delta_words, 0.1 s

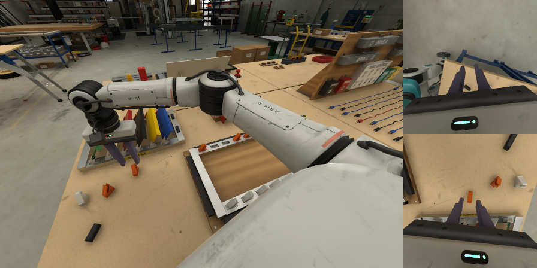R -263 410 295, 0 100 0, -98 0 -20, 38. L -470 318 -16, 0 100 0, -74 0 68, 29. Base. Head -34 43. Camera 485, 0 68 73, 100 0 0

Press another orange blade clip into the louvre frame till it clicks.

R right 1 down 6 tipaway 0 B500500500 E501500
